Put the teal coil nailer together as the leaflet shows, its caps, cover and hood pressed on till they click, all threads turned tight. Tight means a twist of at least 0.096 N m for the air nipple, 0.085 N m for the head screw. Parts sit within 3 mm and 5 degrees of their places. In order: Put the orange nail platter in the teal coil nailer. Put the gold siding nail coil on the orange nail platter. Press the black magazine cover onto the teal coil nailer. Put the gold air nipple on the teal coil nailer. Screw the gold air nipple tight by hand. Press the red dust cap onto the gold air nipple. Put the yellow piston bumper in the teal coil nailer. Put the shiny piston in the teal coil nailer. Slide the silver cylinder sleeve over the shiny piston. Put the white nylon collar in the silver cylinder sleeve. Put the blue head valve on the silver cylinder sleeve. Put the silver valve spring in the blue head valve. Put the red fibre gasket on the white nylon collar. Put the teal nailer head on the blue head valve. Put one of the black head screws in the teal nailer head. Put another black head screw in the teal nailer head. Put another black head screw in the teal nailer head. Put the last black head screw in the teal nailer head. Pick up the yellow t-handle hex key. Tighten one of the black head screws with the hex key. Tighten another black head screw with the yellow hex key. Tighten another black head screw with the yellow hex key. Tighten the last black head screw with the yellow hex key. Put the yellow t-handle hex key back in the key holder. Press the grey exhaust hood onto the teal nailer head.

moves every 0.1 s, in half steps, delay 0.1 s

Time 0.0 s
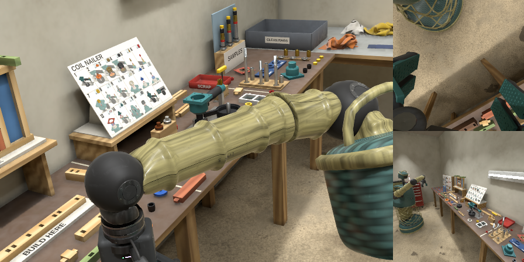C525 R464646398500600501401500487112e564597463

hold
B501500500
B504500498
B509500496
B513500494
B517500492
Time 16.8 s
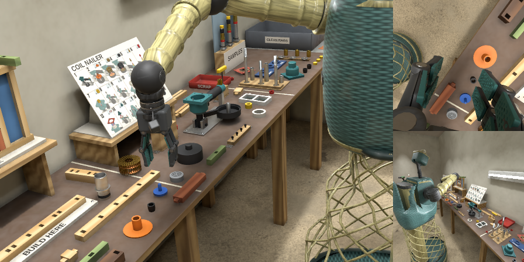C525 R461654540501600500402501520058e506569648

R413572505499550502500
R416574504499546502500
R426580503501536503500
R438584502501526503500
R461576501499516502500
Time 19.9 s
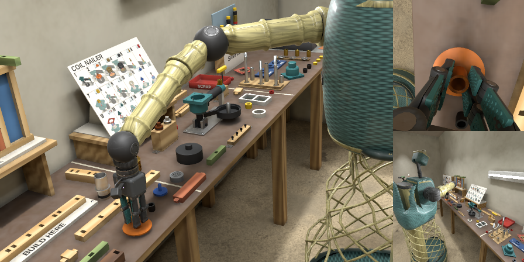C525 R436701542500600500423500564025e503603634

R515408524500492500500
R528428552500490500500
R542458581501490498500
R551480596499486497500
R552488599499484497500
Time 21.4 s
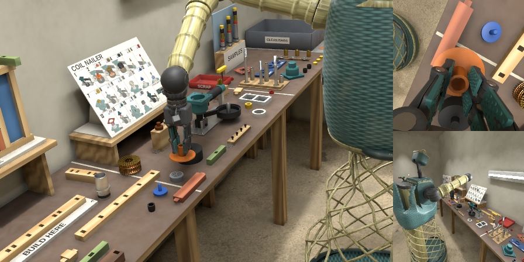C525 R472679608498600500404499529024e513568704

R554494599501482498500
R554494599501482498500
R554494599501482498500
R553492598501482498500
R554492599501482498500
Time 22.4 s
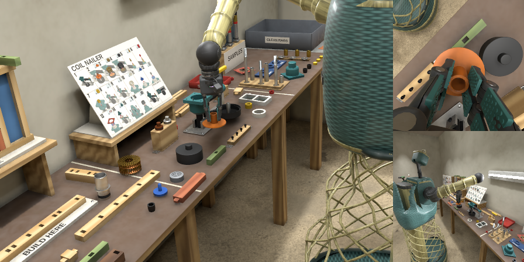C525 R501675660499600499400499497024e549563752

R552492599501482498500e604518579
R551494601503482499500
R546494600502482501500
R542494603501482498500
R536492605501484498500
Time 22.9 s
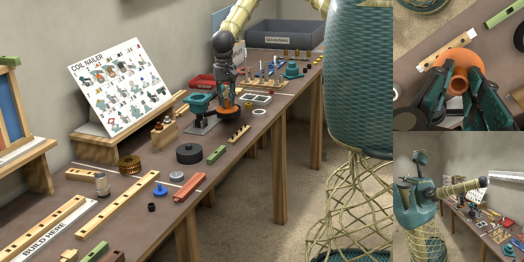C525 R514673686499600499402499480024e578568773

R530492606503484499500e622546552
R521492610503486499500
R512496611501488498500
R500510605501490498500
R493528594503494499500
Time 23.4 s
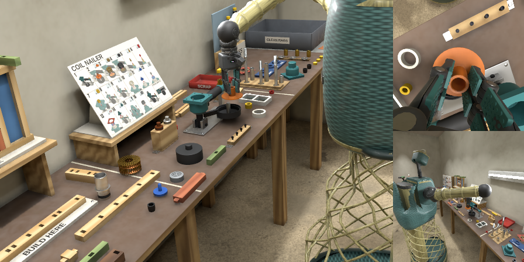C525 R520672715500600499405499468024e610579786

R490540563503496499500
R493546532
R496530509
R499510502
hold
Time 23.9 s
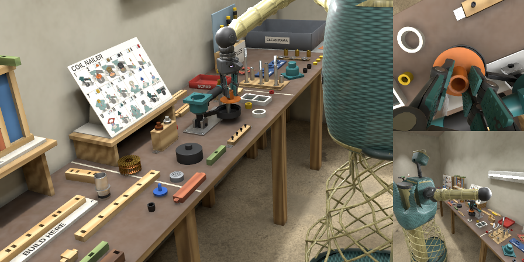C525 R519680727500600500406500465024e615585787

hold
R488508504
R478518507
R482530505
R494540501501500503500
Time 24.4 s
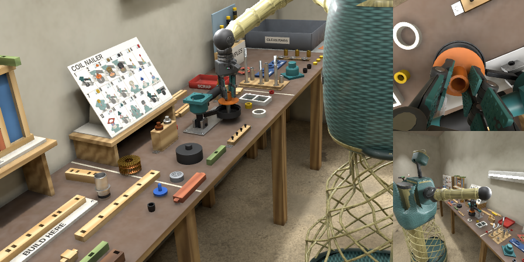C525 R517682728500600500406500465024e613584787

R500548500501500503500
R501552498
R500544500
R500532500
R499516502
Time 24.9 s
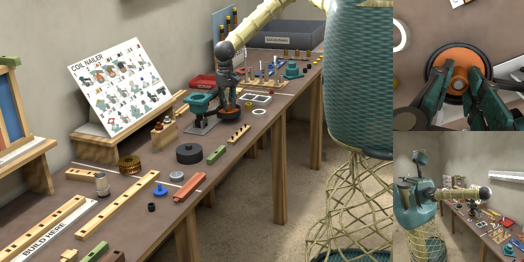C525 R516695728500600500406500465024e608586786

hold
hold
R500504500500500500513
hold
hold
hold
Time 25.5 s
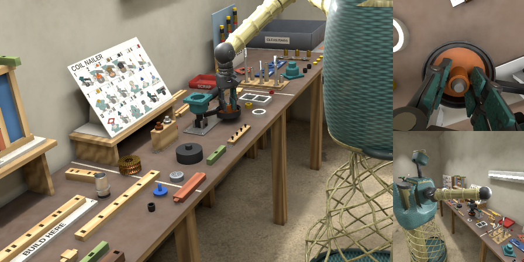C525 R516697728499600500406499465038e607586786

hold
hold
hold
R501472498
R505446489e524498504
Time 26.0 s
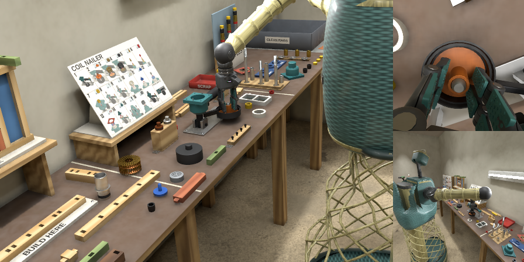C525 R516697728500600500406500465038e607586786

R523450458
R538472425500498500500
R529486402501496498500
R509494396501494498500
R480498396498492499500
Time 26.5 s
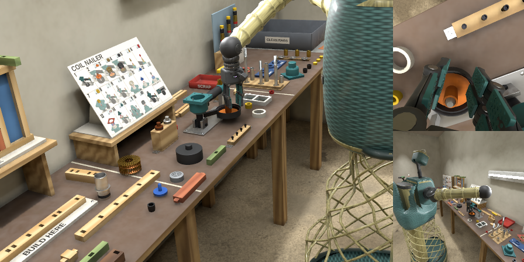C525 R522687712499600501407499464038e606583786

R457498402498492499500e382466457
R436496412498492499500e377472450
R424498423498492499540
R414498431499492502540
R411498436499492502540
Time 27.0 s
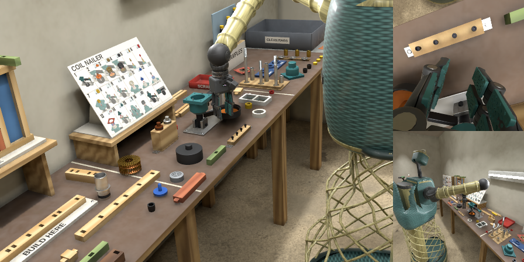C525 R507687688500600500410500457046e575574774

R407496438499492502540
R406496440499492502532
R408498439500492500500
R408498439500490500500
R407496441499492502500e428512438
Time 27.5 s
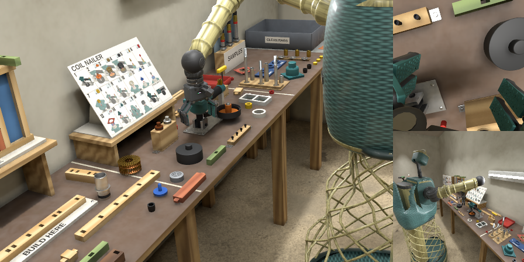C525 R483686672500600501413501450110e550571756

R406496440499492502500e434516440
R407498441499492502500
R406498440499492502500
R407496441499492502500
R409496442501492503500
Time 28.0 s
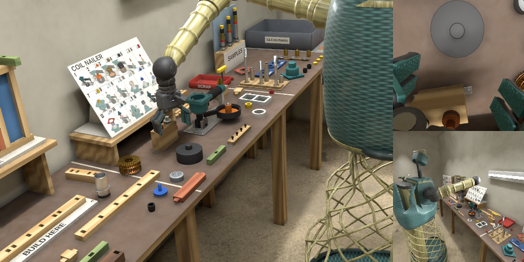C525 R458685656501600500417501444110e531575738

R407498441501492503500
R407498441499492502500
R407498441499492502500
R407500441501492503500
R414514445501494503500
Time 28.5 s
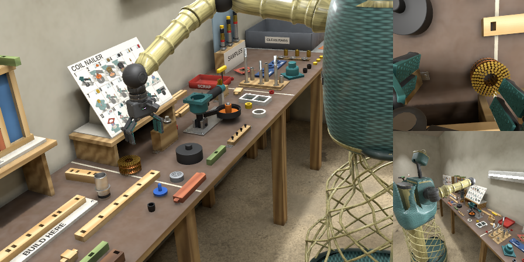C525 R433685640501600500422501438110e516581718

R422530451501496503500
R449546468
R476546486
R493528500
R499510502499498502500
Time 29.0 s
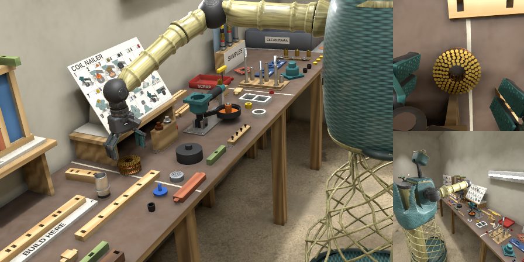C525 R420694631500600501423501436110e507592700

hold
hold
R499522504500502500484
R502542508
R501550506
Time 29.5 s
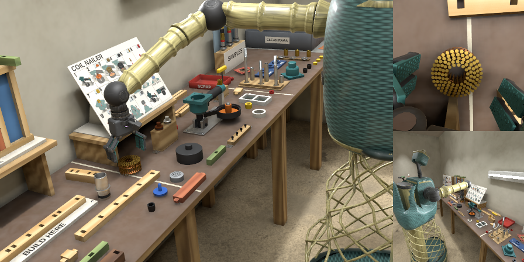C525 R420697632500600500424500436106e507594700

R501540503
R501524498
R501510498
R501502498
hold
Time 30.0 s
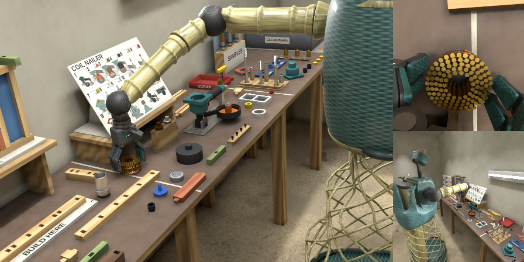C525 R420705632500600500423500436094e507599700

hold
hold
R500500500499500502483
hold
hold
hold
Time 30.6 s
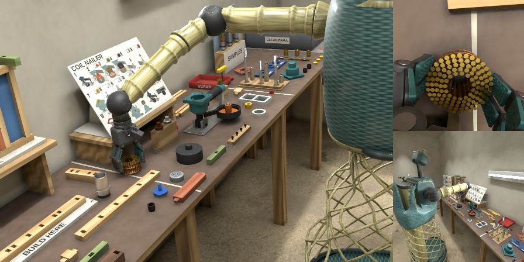C525 R420705632499600499423499436082e507599700

R501494498
R500470500502500501494
R502442501502504501500
R507412507500514500500
R514398512499526497500
R521392523499544497500
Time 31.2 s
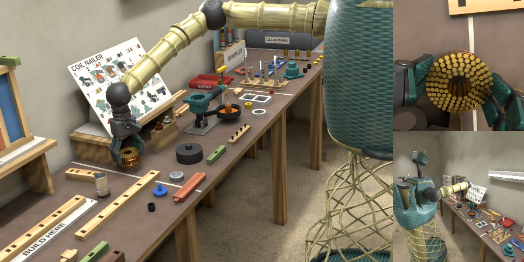C525 R420695633499600500421499439082e508592703

R532400531500560500500
R543410543500574500500
R554420553499580497500e546418554
R563436561499580497500
R570450568499578497500
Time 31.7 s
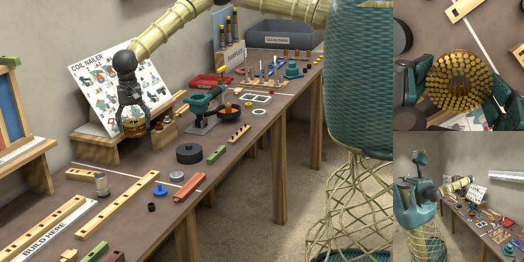C525 R430670642499600500400499491082e517571715

R576468574499574497500
R578478578499570497500
R578488578501564498500
R577494575501562498500
R579498576501560498500
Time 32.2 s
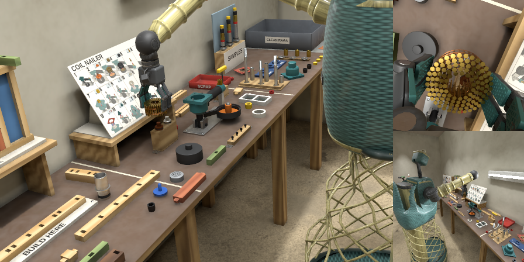C525 R449662662499600500416499555082e534557733

R578498578498560499500
R579496579498560499500
R579496579501560498500
R579496576501560498500
R579498576501560498500
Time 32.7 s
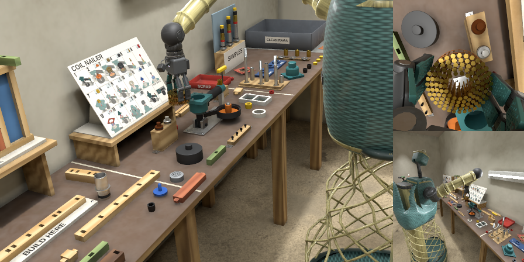C525 R470661682499600500458500591082e554550750

R579498576499560497500
R578496578499560497500
R578496578501560498500
R579498576501560498500
R580498575501560498500
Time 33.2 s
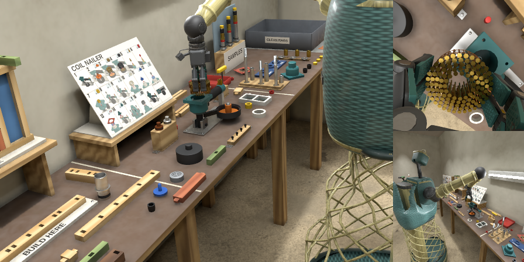C525 R491661703499600500512501599082e578547764

R579502576501562498500
R576518574501562498500
R569540570501562498500
R554564553501550498500e549544530
R536580536501536498500
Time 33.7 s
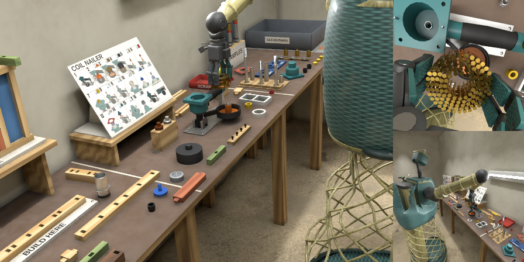C525 R511665722499600500563501577082e604553776

R519576518501520498500
R507558507
R504528501
R503508499
hold
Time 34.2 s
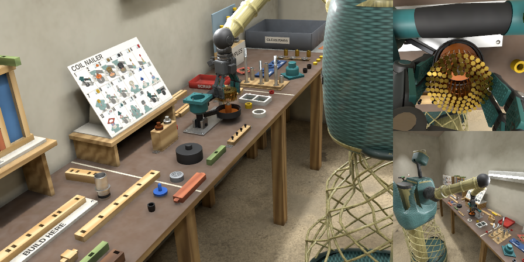C525 R516682728500600500576500565082e604560779

hold
hold
hold
R499496497
hold
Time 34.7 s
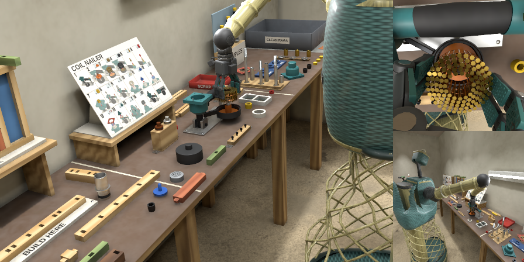C525 R516682728500600500576500566082e604560779

R499496497
hold
hold
hold
R499506497
R498514496
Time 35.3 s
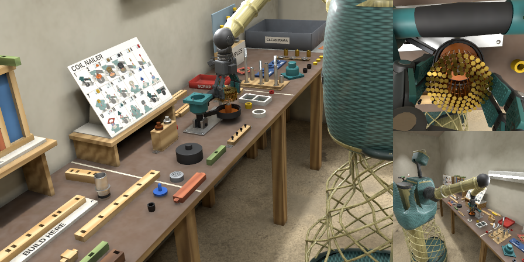C525 R516682727500600500576500566082e604560779

R498520499
R498522499
R500520500
R501516498
R501510498
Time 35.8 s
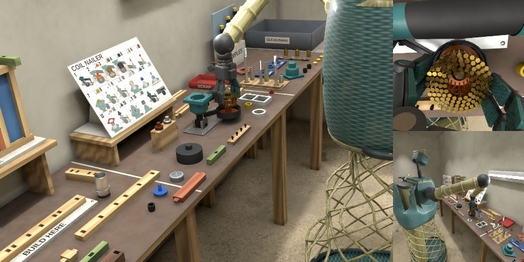C525 R516687727500600500576500566082e600561779

hold
hold
hold
R501514498
R501532498
R500536500
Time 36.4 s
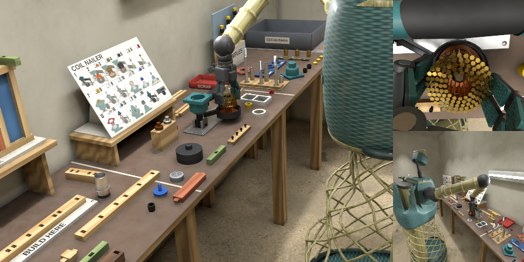C525 R516690727500600500576500565082e599562779

R498526499
R501512498
R501510498
hold
hold
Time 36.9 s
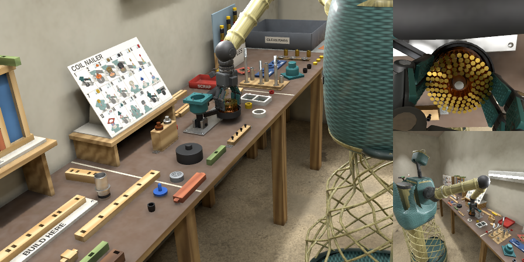C525 R516695727497600500576502565082e598564779

R501502498
R501498498
R500498500
hold
hold
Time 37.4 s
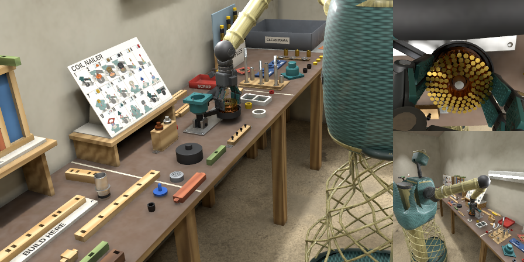C525 R516694727499600500575501566082e597564779

R498500499
R497500498
R498500496
R499500494
R502500494
R505500496501500498500
R506502499
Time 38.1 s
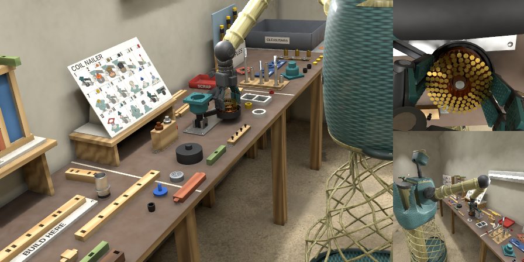C525 R516694727499600500576501565082e596563778

R503500502
R502500504
R498500503
R496498502
R496498499
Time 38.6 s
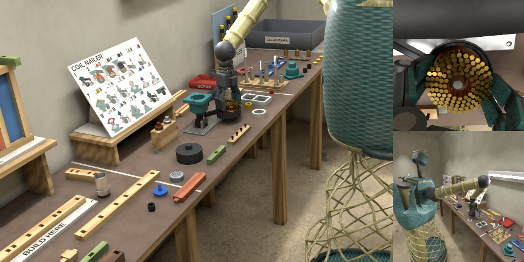C525 R516695728500600500576500565082e596563779

R492498497
R493498496
R494498494
R501502496
R501504498
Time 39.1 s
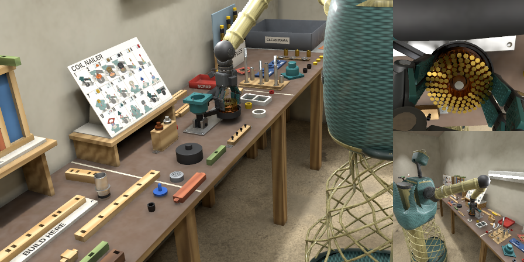C525 R516694727499600500576500565082e596563778

R503508499
R501510498
R501510498
hold
hold
R501502498
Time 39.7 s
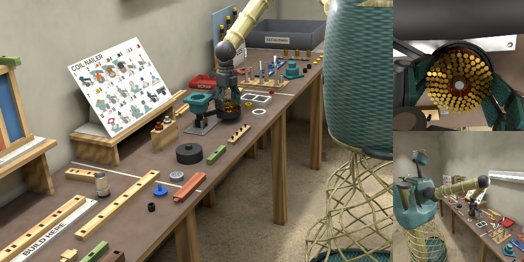C525 R516694727498600500576501565082e597564779

R501494498
R501492498
hold
hold
hold
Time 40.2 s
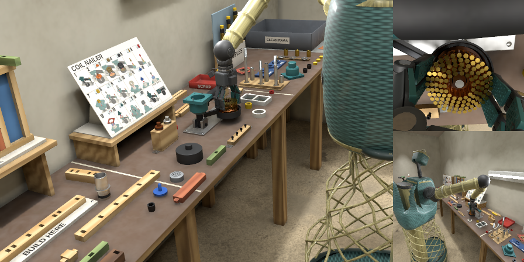C525 R516694727500600500576500565082e596563778

R501498498
R501500498
R501508498
R501514498
R501512498
hold
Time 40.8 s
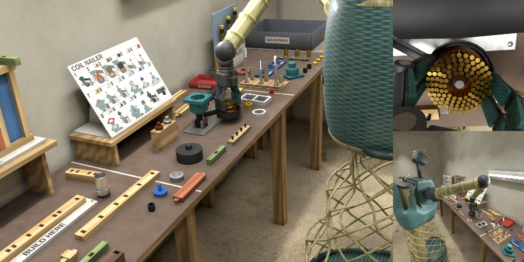C525 R516695727498600500576502565082e597563779

hold
R500504500
R500498500
R500498500502500497500
R500500500
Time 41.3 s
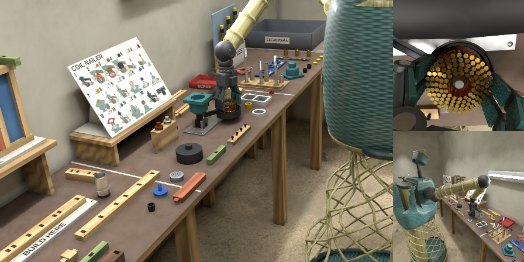C525 R516694727499600500576501565082e597563779

hold
R497500501
R497500498
R498500496
R500500493
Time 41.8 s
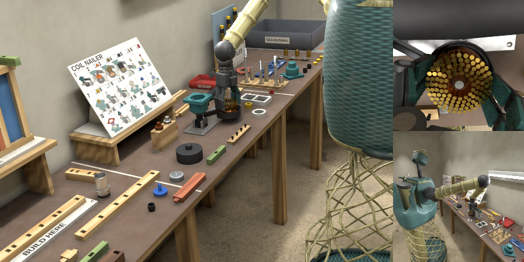C525 R516694727499600501576500565082e596563778

R502500494
R505502496
R506502499
R506502502
R502500504
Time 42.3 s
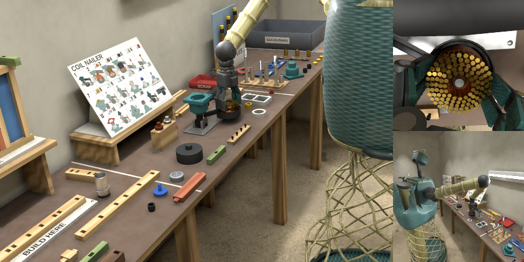C525 R516695727499600501576501565082e597563779

R498498503
R496498502
R494498498
R495498497
R494498494
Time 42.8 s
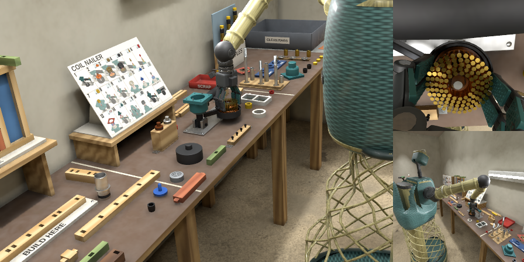C525 R516695728499600501576500565082e596563778

hold
R499500494
R499502497
R499504497e501510503
R499508497
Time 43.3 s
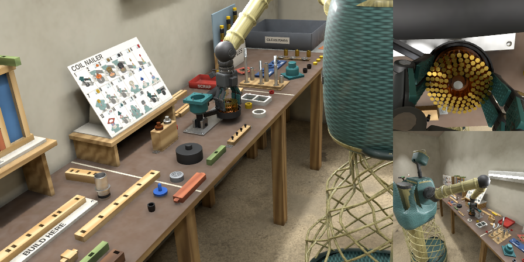C525 R516695728499600501576501565082e596563778

hold
hold
hold
R499508497501500496512
hold
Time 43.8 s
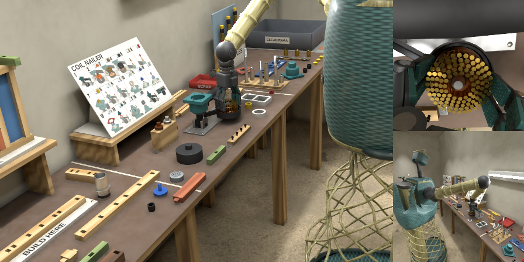C525 R516695728497600500576502565082e598565779

hold
hold
R501502498
hold
hold
R501476498
